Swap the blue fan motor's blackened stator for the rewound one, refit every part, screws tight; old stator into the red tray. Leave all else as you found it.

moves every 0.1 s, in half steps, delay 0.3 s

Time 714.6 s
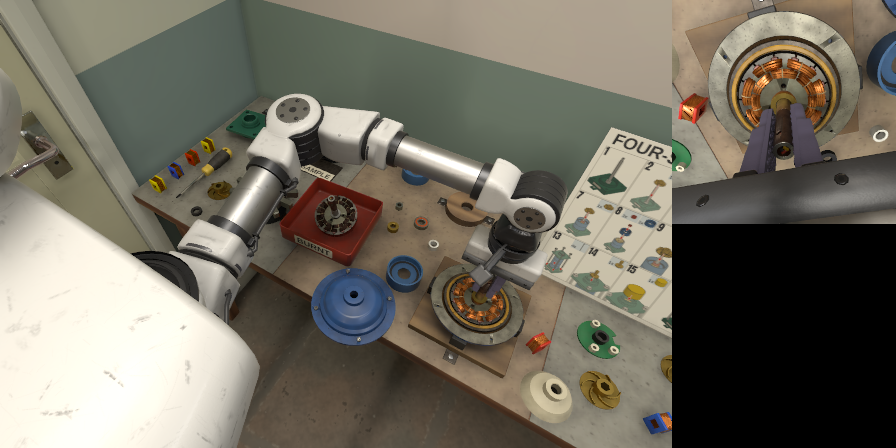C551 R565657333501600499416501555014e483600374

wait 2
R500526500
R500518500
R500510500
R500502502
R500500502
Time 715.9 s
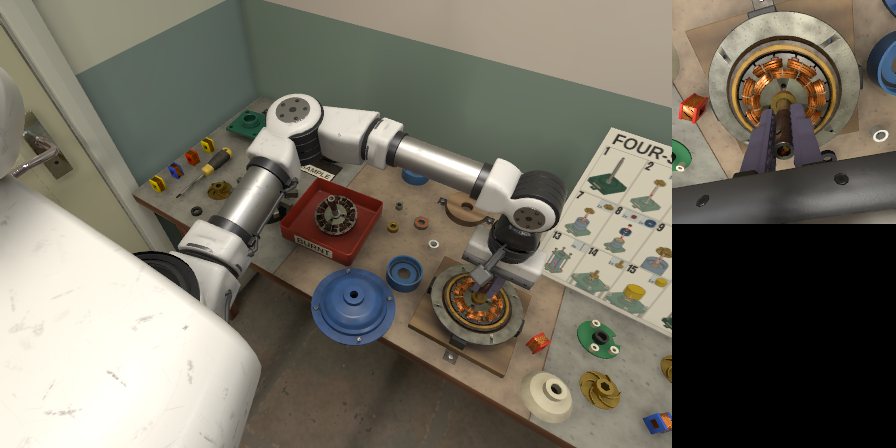C551 R565657333501600499416501555014e483599374

hold
R500500500500500500514
R500502500
R500506502
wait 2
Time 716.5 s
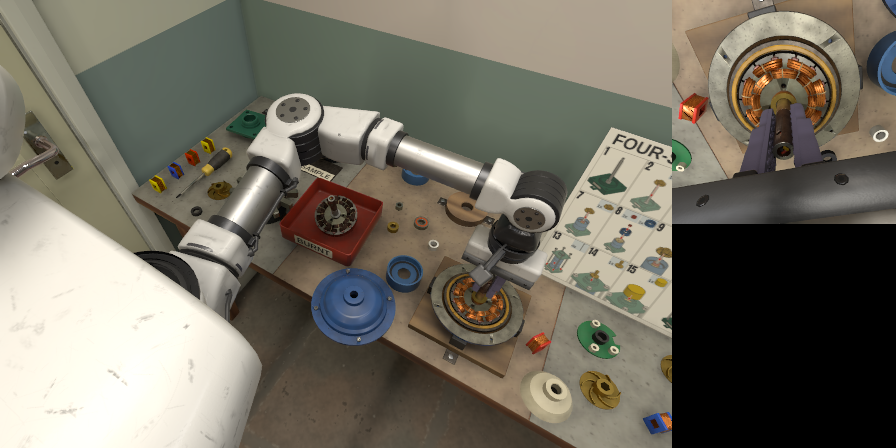C551 R565657333501600499416501555014e483599374

hold
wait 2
R500488500
R500472500502500502500
R500446500
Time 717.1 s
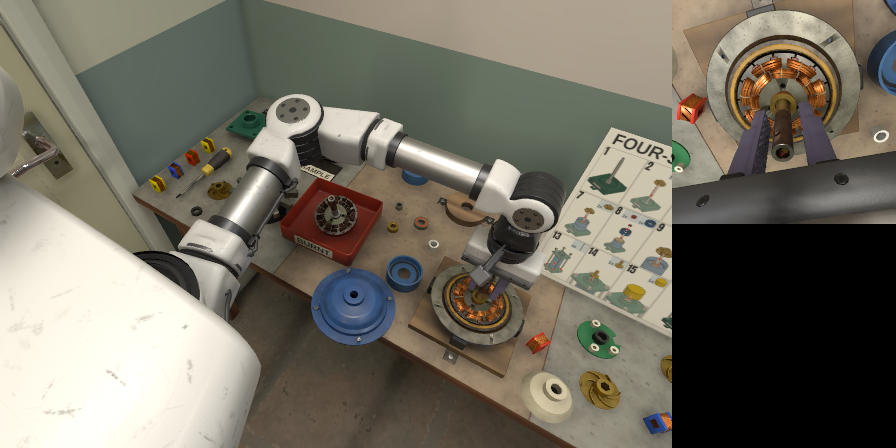C551 R565658333501600499416501555028e483600374

R500426504500500502518
R492426526
R484440553
R477466579
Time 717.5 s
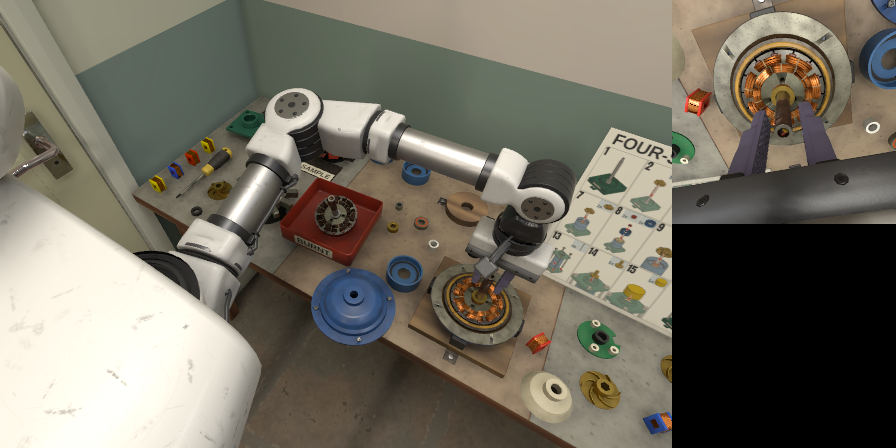C551 R564648334500600500416500555028e483595373

R474488592
R471500600
R471502602
R469500602
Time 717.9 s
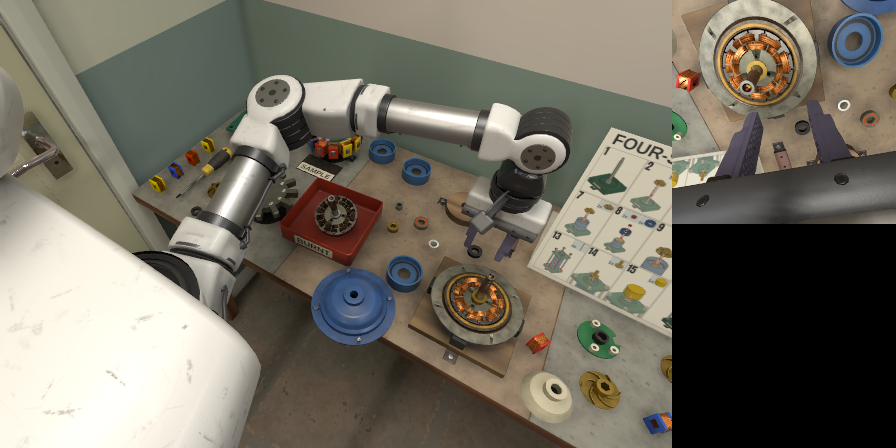C551 R560640348499600500416500554046e475592375

R469502600
R469504600
R471512598
R474534586
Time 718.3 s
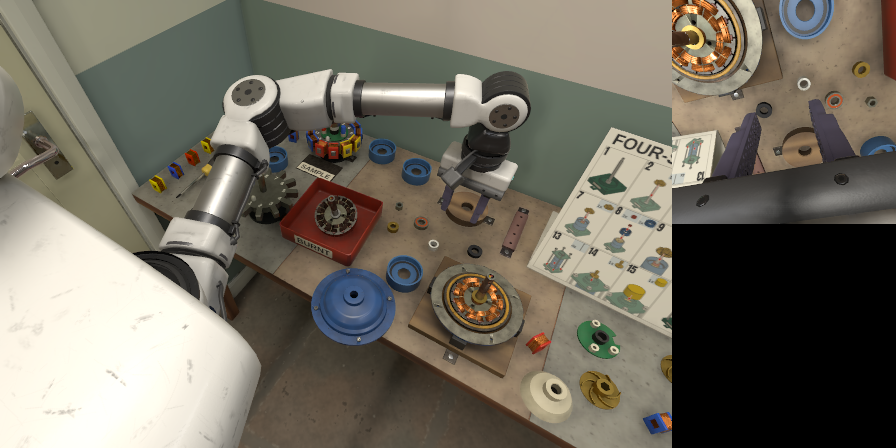C551 R555640369499600500416500555046e465594378

R479560571
R487586545
R493598520
R498596504
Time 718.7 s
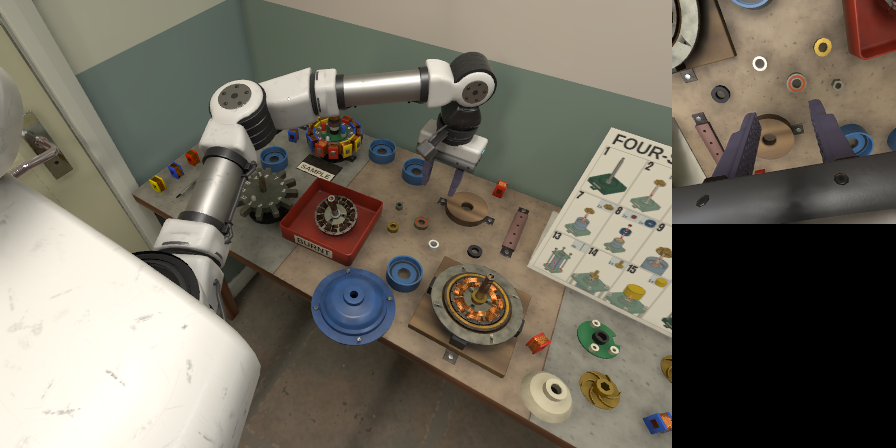C551 R549648389499600500416500554046e460599381

R500586500
R500566500
R500542500
R500520500
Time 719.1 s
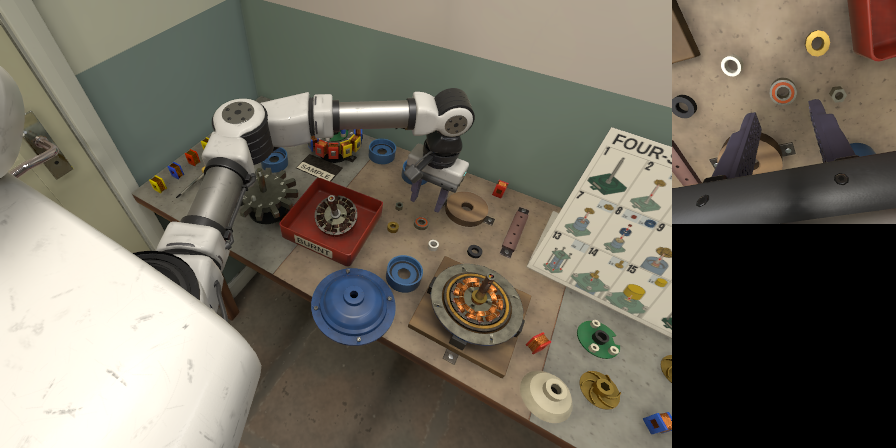C551 R549667390499600500416500555046e459609382

hold
hold
hold
R500508500
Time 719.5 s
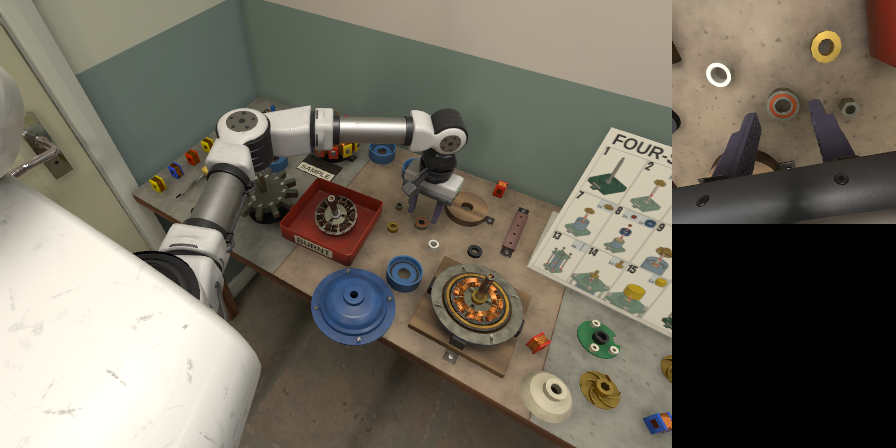C551 R549671390499600500416500554046e459611382

R500516500
R500528500
R500532500
R500530500
R500520500500500500460
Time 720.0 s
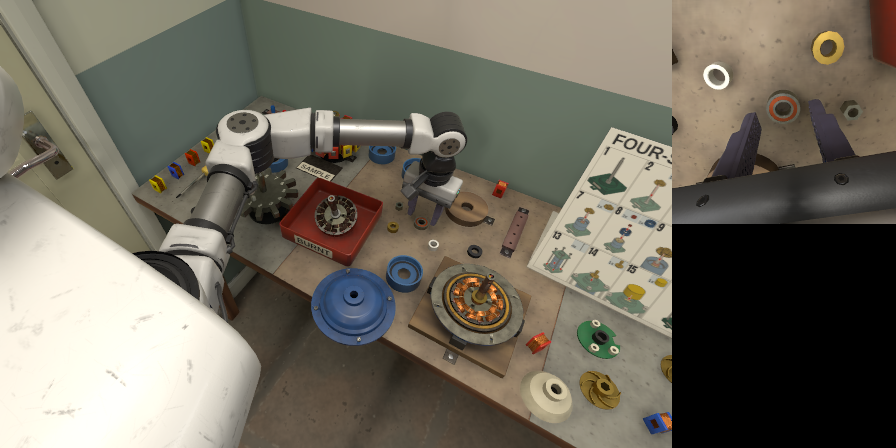C551 R549675390499600500416500554046e459613382

R500512500500500500460
R500506500500500500460
hold
R500500500500500500462
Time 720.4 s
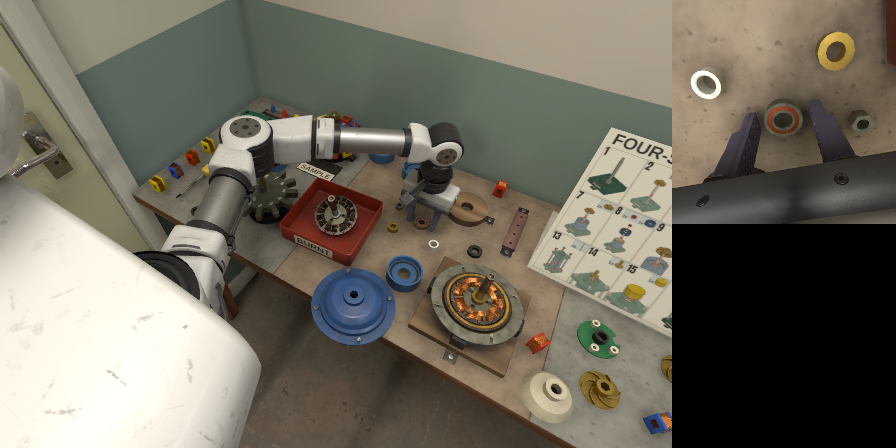C551 R549679390499600500416500554046e459615383

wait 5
R500486500
R500466500
R500438500
R502416500
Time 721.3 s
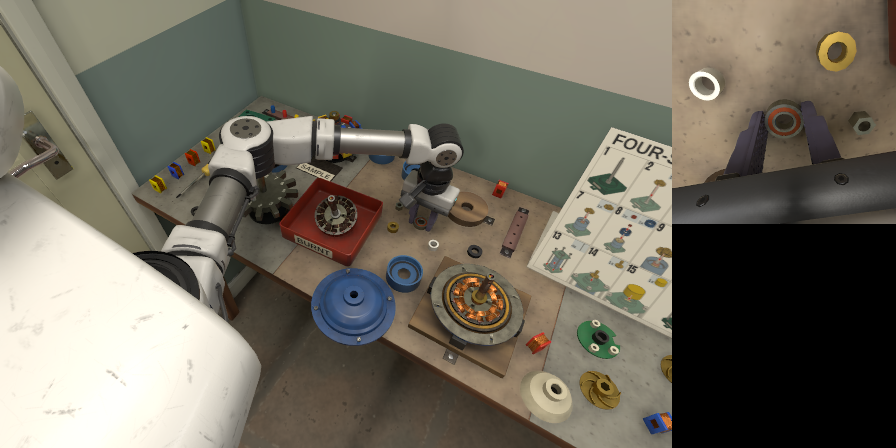C551 R549679390499600500416500554033e459615383

R502398500
R502390498
R505392486
R510400469
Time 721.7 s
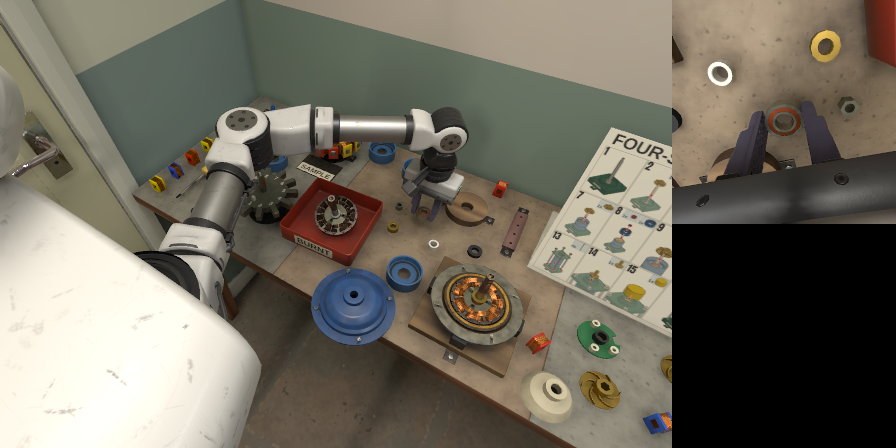C551 R549663390500600500416500554033e459607382

R518422441
R524444417
R527472402
R531490396
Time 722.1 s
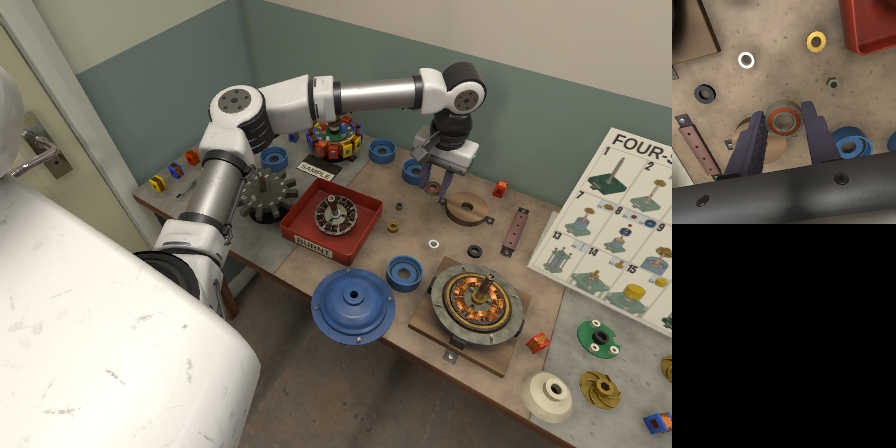C551 R550644386500600500416500554033e461596380

R531498394
R531500392
R529500392
R529500394
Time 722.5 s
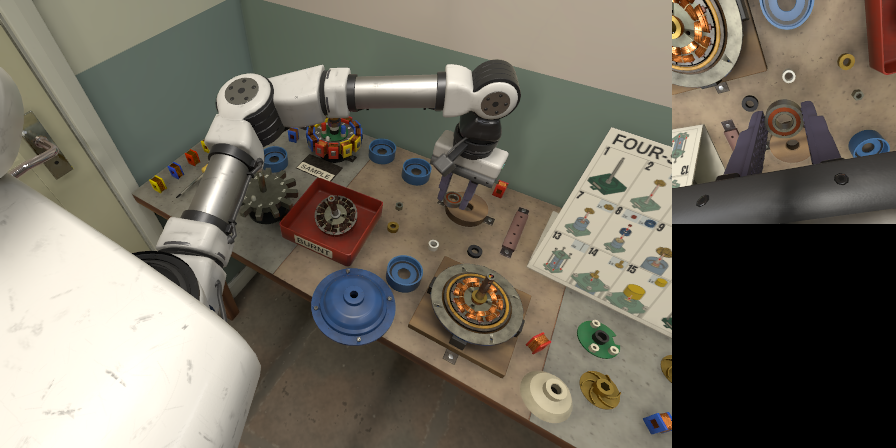C551 R556639363499600500416499554033e468593377

R529502402
R526510412
R516520443
R506528474
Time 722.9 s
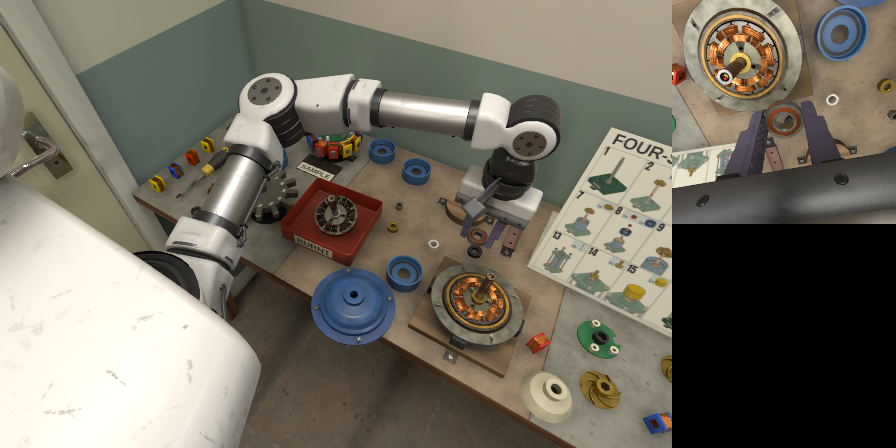C551 R562639341499600500416499555033e479591374

R502528496
R500522500500500498500
R500514500
R500512500
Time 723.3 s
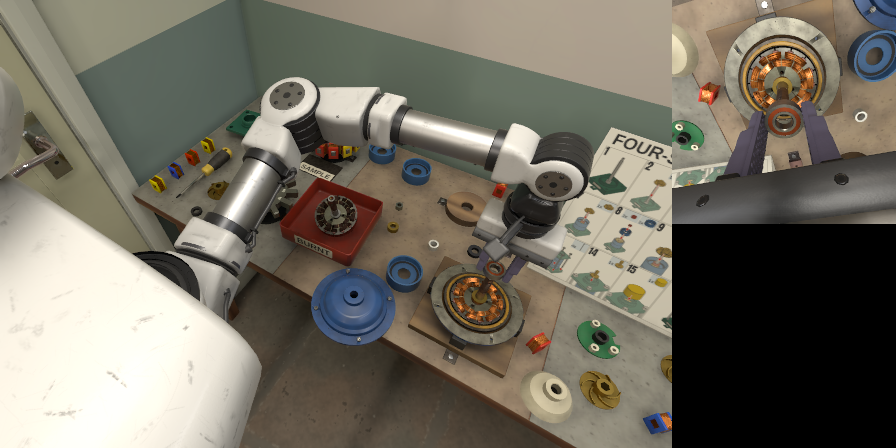C551 R564643333499600500416499554033e483593372

hold
R500504500
hold
hold
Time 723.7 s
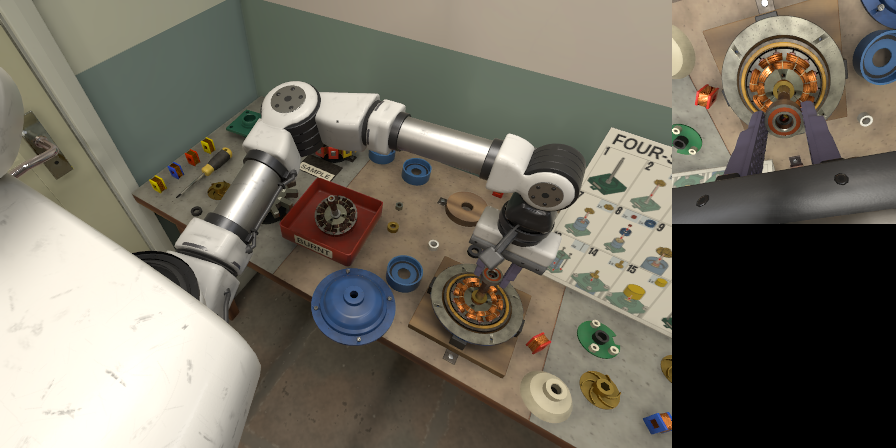C551 R564646333500600500416500554033e483594373

R500514500
R500530500
R498546500
R498552500
R498546500
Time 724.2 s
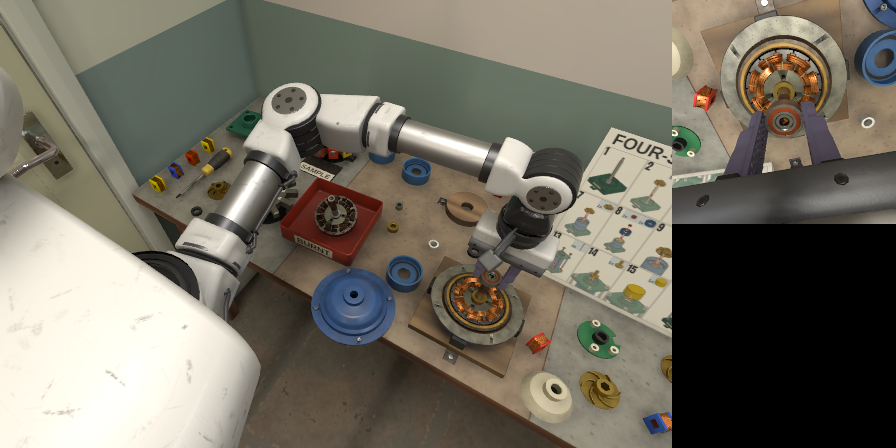C551 R564649333500600500416500554033e483595373

R498538500
R498528500
R498522500
R498520500
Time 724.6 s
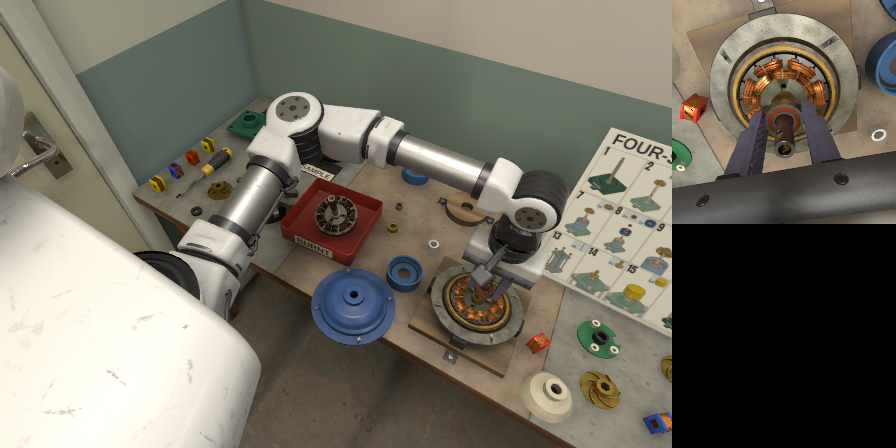C551 R564658333500600500416500554033e483599374

R498528500
R498536500
R498544500
R498546500
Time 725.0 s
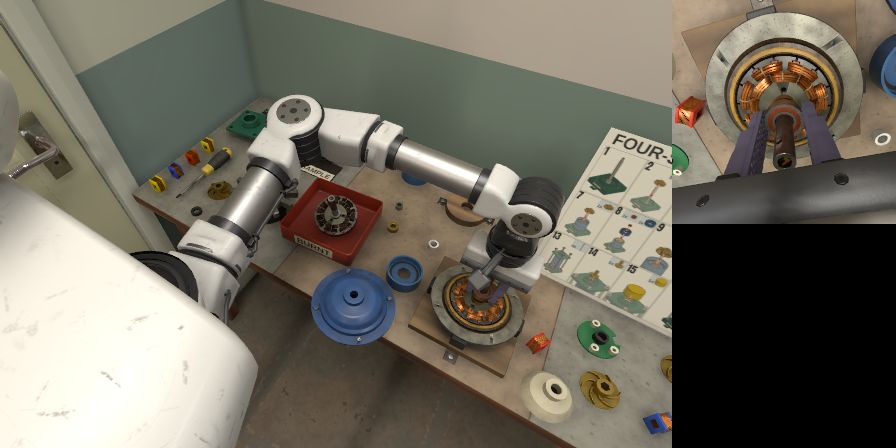C551 R564659333501600500416501554033e483600374

R498546500
R498544500
R498542500
hold
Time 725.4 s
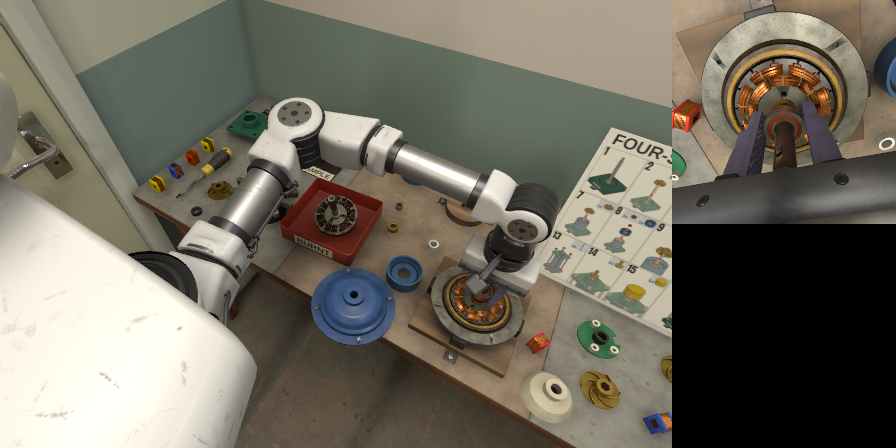C551 R564663333501600500416501554033e483602374

hold
R498526502
R498516502
R498506502
R498498500
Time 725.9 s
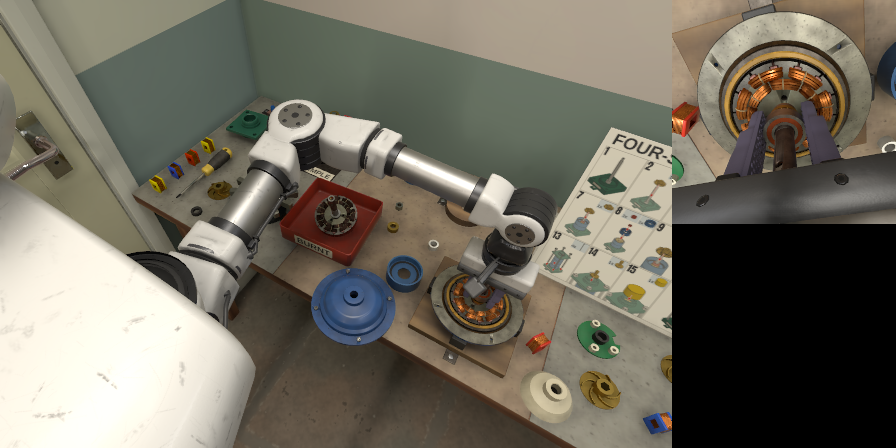C551 R564664333501600500416501554033e483602374

R498496500
hold
hold
R500498500500500500500
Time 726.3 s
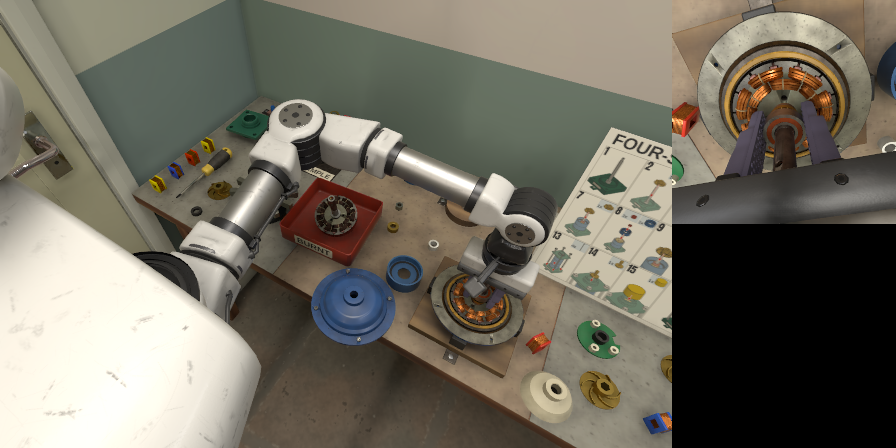C551 R564664333501600500416501554033e483602375

hold
hold
hold
R500500500500500500510
R500500500500500500508
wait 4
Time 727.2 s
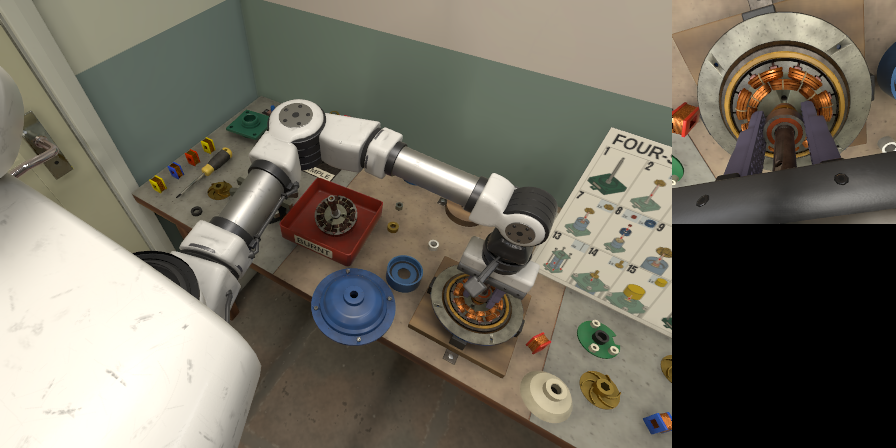C551 R564664333501600500416501554043e483602375

hold
hold
R500484500500500502500
R500470502
R500462502
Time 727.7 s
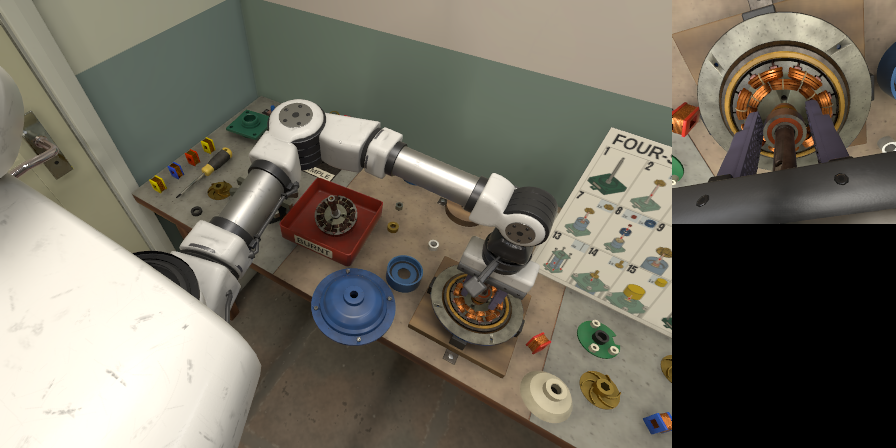C551 R564664333501600500416501554041e483602375

R500466502
R500480500
R500494500
hold
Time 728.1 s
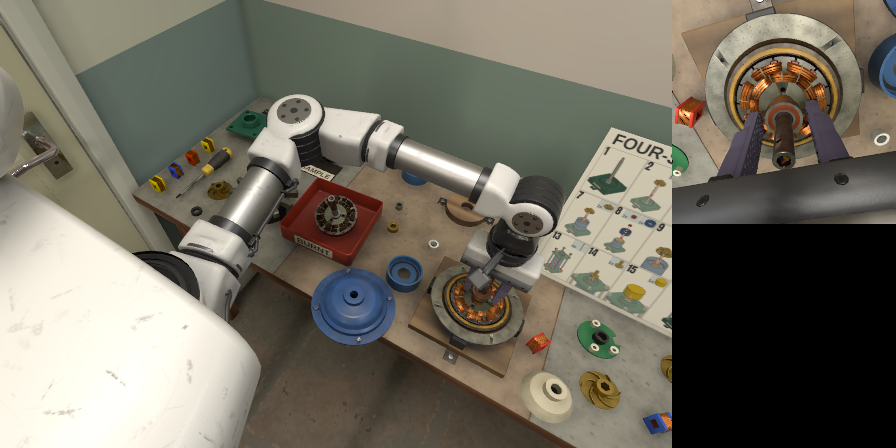C551 R564657333500600500416500554041e483599374

hold
R500500500502500500478
hold
hold
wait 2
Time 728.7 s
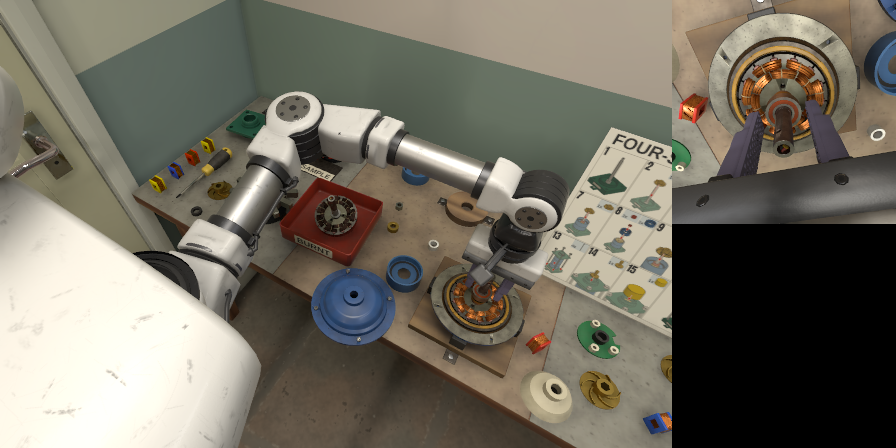C551 R564656333500600501416500554041e483598374

hold
R500504500
R500510500
R500516500
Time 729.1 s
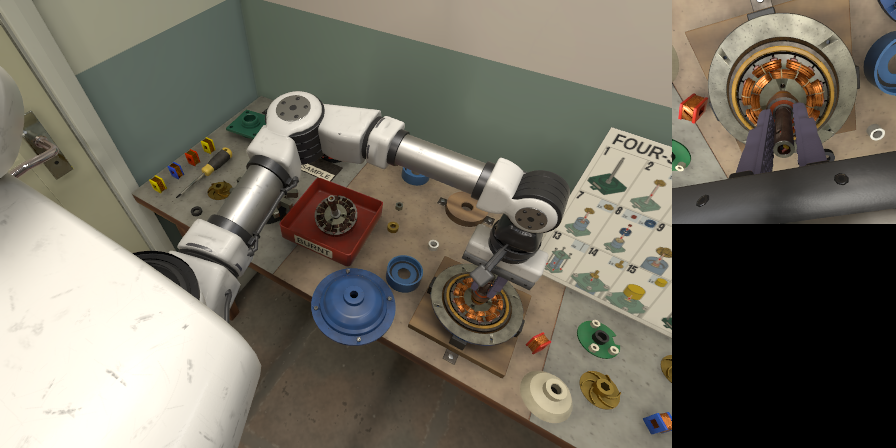C551 R564656333500600501416500554019e483598374

R500518500
R500522500
R500530500
R500538500
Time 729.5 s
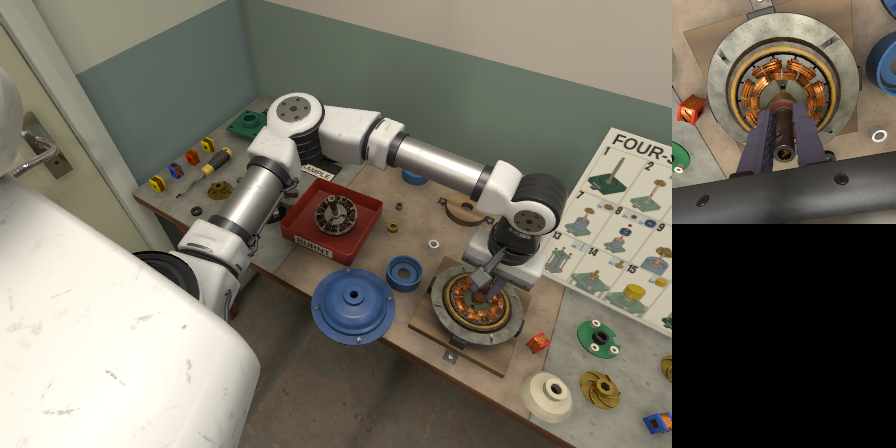C551 R564658333500600501416500554019e483599374

R498544500
R498550502498500504500
R498550502
R498546500
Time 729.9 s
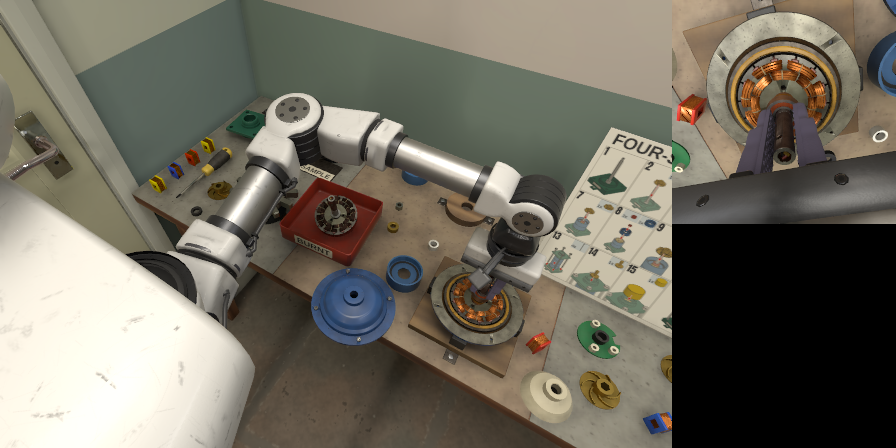C551 R564659333501600501416500554019e483600374

hold
hold
R498530500
R500514502
R500482502
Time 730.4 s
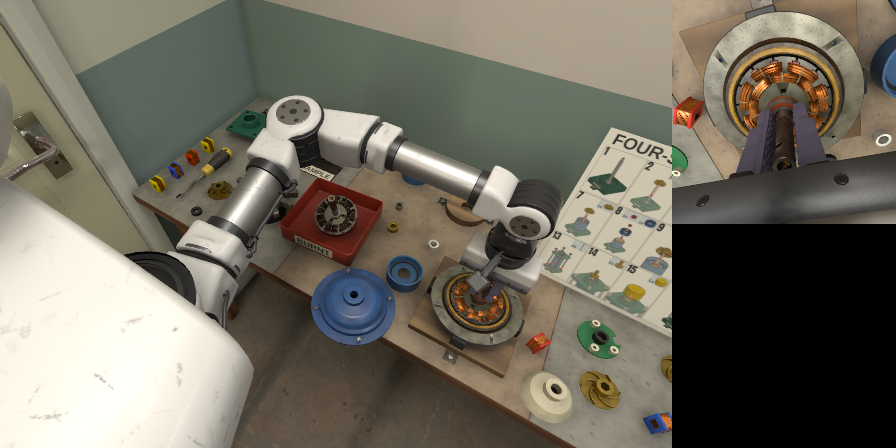C551 R564660333501600501416501554019e483601374

R500444502
R500408500
R492400499500500500534
R464424502
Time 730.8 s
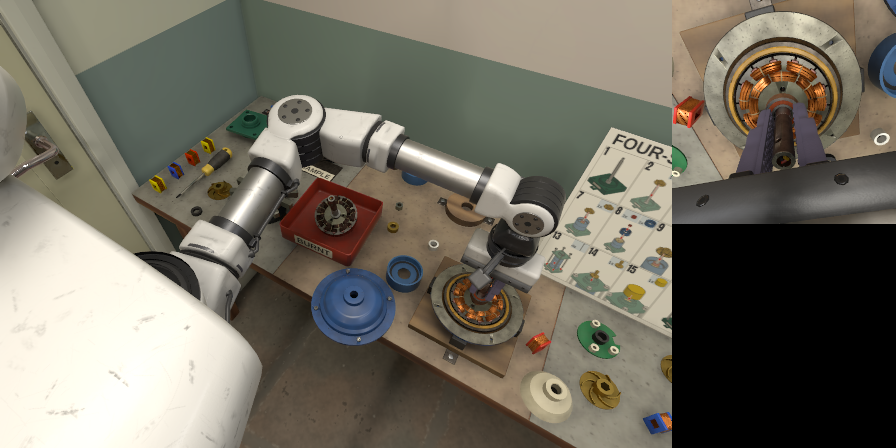C551 R564653333500600500416500554019e483598374

R431454505
R407478508
R399492509
R395500509
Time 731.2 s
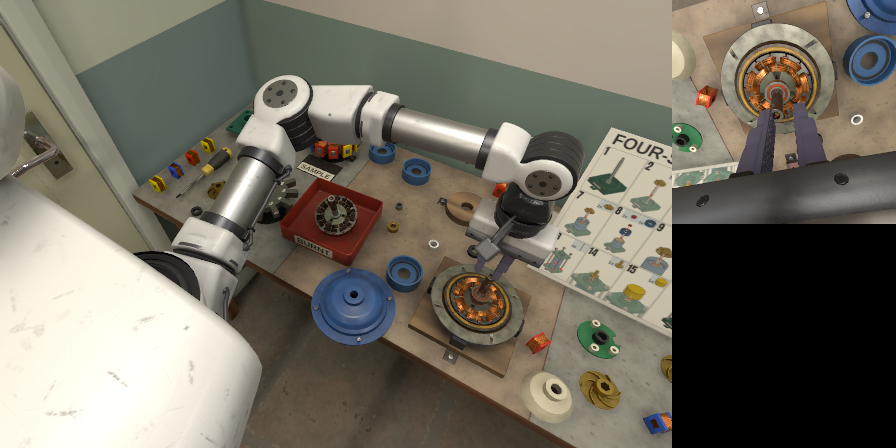C551 R557639334500600500416500554026e476590374

R395500509
R395500507
R395502507
R395510507
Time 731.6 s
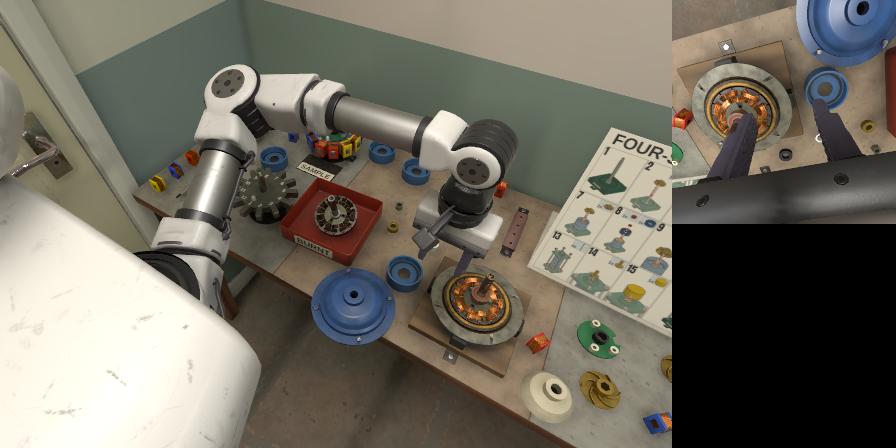C551 R536638336500600500416500554053e456590379

R401522507
R419550507500500500500
R441574506
R466588502
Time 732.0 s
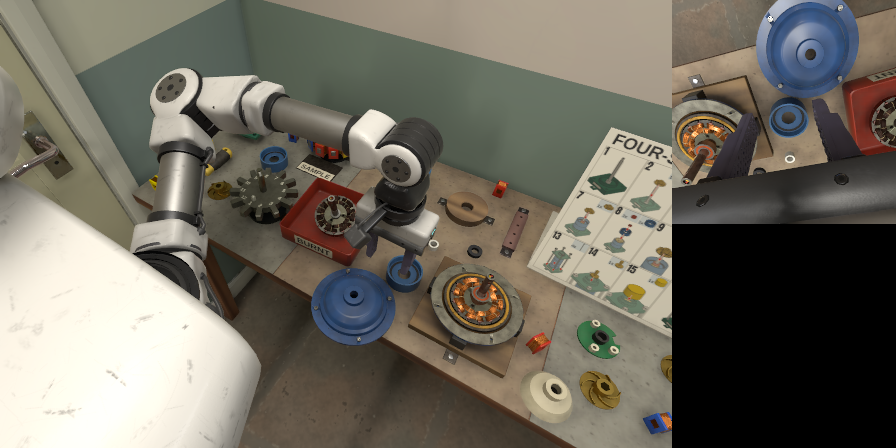C551 R515640337500600500416499554053e435593379

R486584499
R498564500
R500542500
R500520500
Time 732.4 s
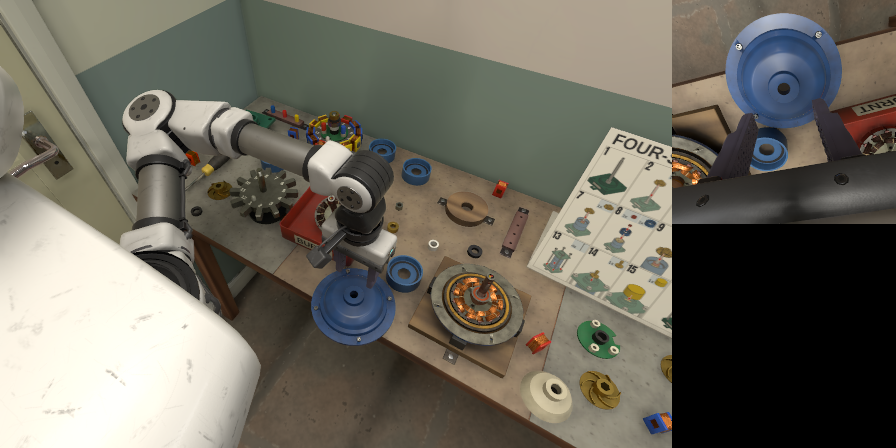C551 R506657338500600500416500554053e426603380

hold
hold
R500510500
R500520500
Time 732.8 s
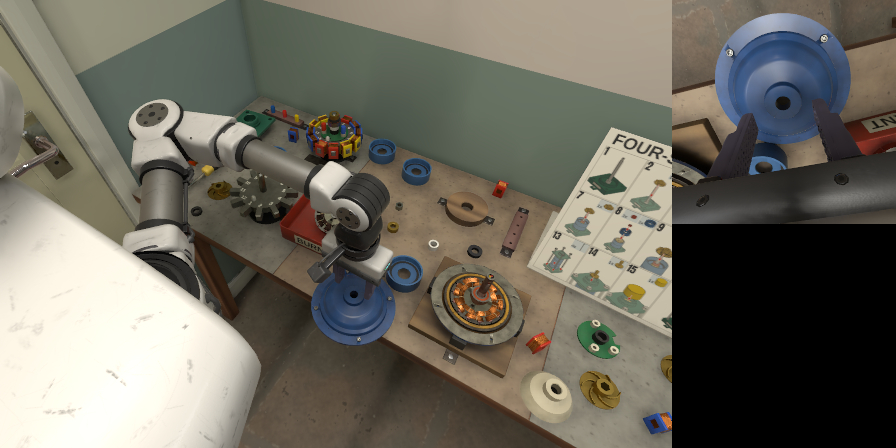C551 R506662338500600500416500554053e426605380

R500530500
R500534500
R500530498
R500522498500500500460
R500512500500500500460
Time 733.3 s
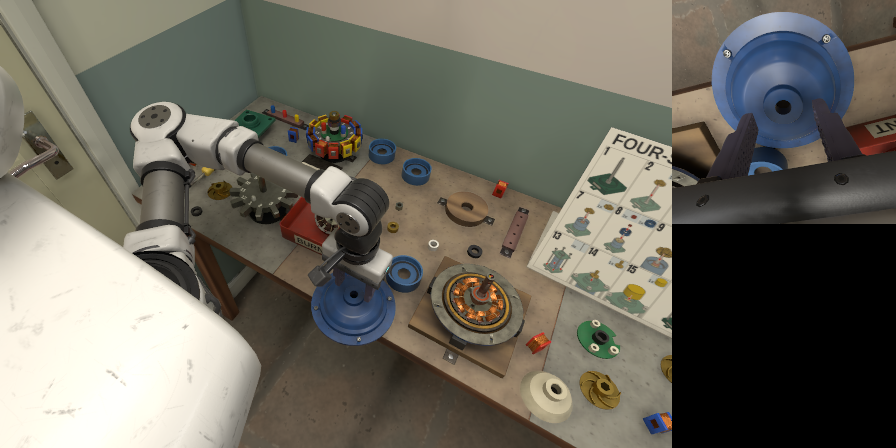C551 R506667338500600500416499554053e426608380

R500506502500500500460
R500502500500500500460
R500500500500500500490
R500500500500500500490
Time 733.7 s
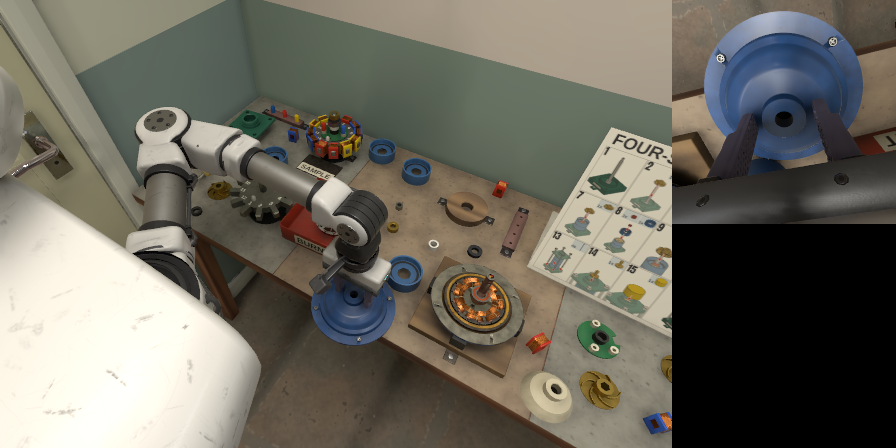C551 R506671338500600500416500554041e426609381

R500500500500500500490
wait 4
R500488500
R500470500
R500442500
R500418500
R500402502
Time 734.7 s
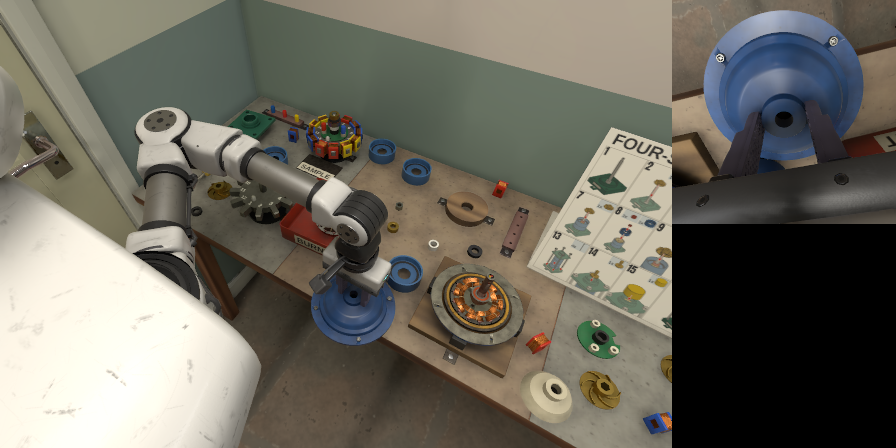C551 R506669338500600500416500554040e426608380

R502396500
R510394499
R524398498
R550416497
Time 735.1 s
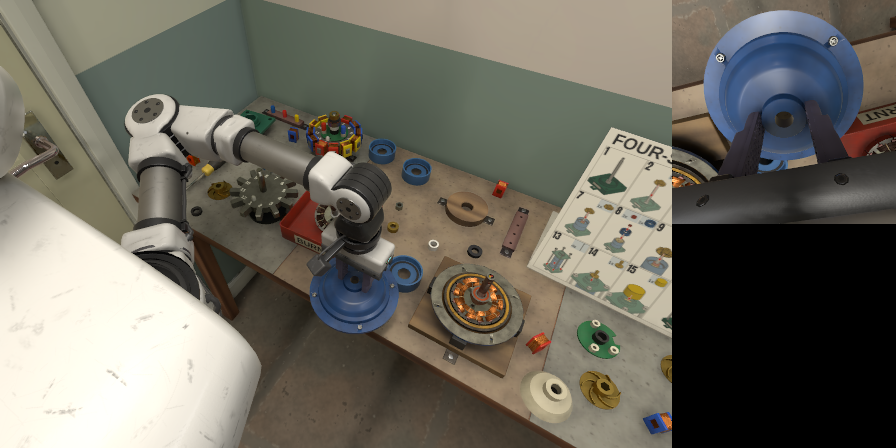C551 R506649338500600500416500554040e426599379

R575436495
R595464492
R603484491
R607496493
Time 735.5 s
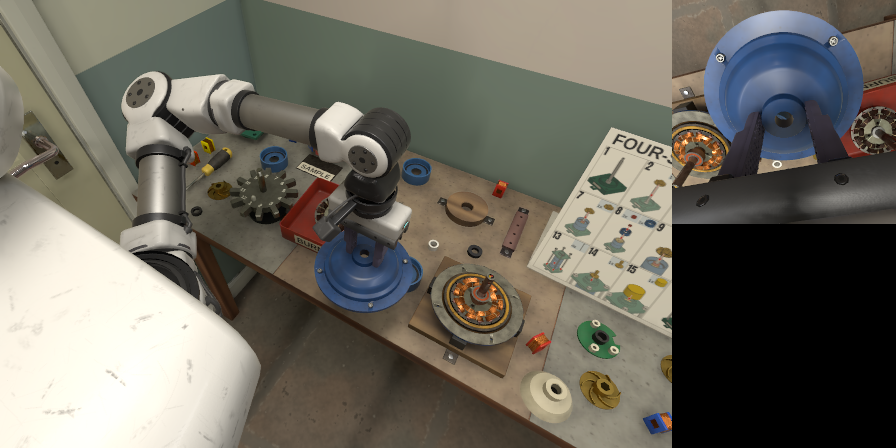C551 R514633338499600500416499554040e437589378

R607500493
R607502491
R607504491
R607504493
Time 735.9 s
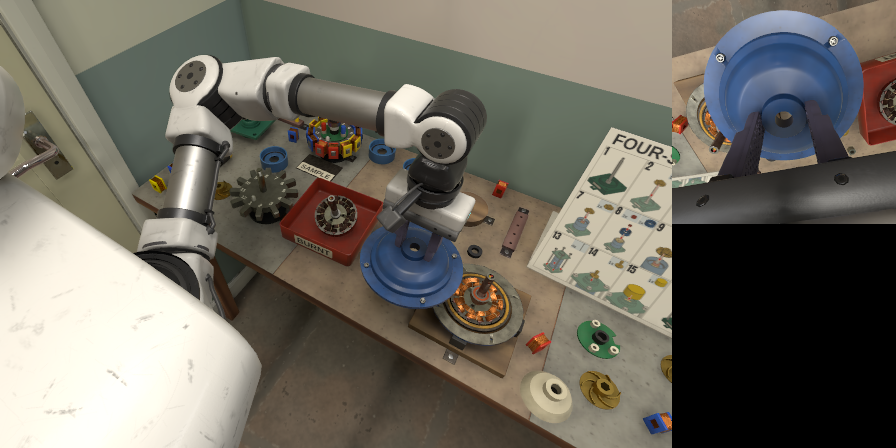C551 R535629336499600500416499554040e458585377

R601512495
R571536495
R538560499
R512560501
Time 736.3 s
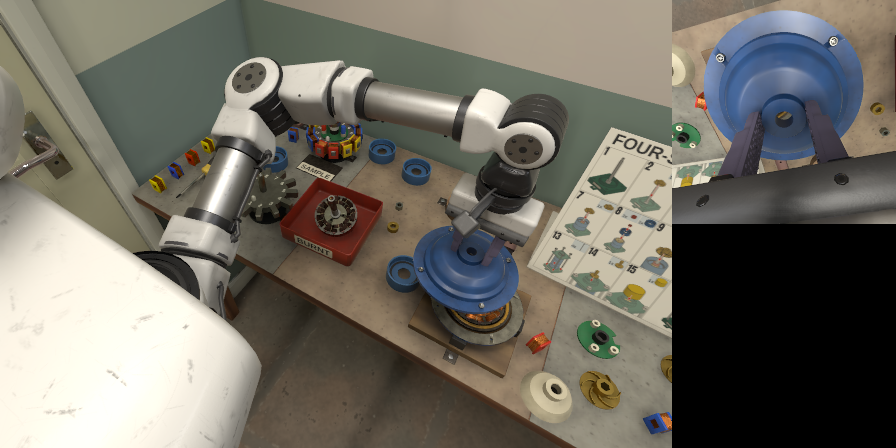C551 R557630333499600500416500554040e478585372

R502542500
R500524500
R500518502
R500514500
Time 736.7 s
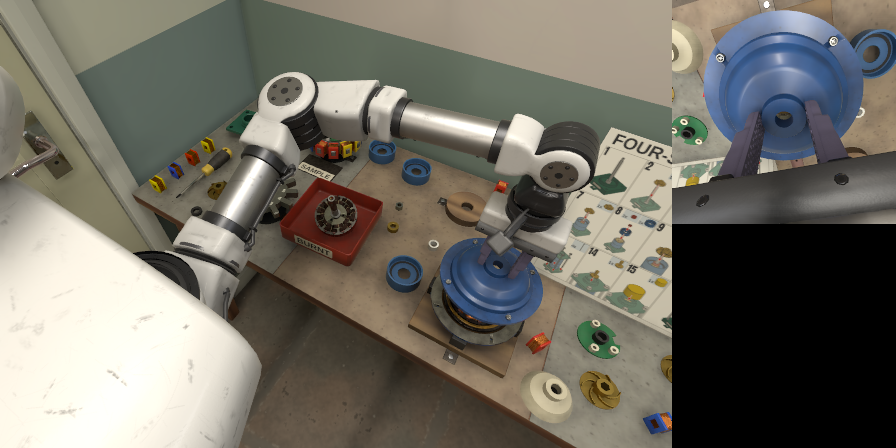C551 R564640333500600500416500554040e483591372

R498512500
hold
R500502500
hold
